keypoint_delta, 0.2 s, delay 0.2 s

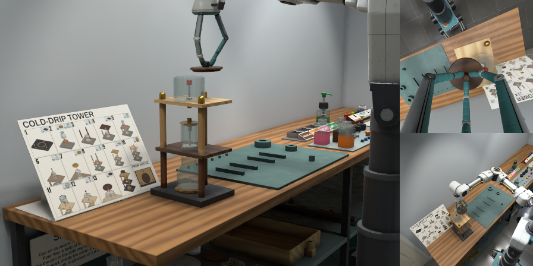R 20 107 1700, 1 100 0, -100 1 -3, 14, tips 0 -13 198, 10 7 199, -13 7 199. Base. Camera 518, 0 19 98, 100 0 0

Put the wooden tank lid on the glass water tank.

R448498462485500500513500501t500514495i479490491m521488491 B500500500
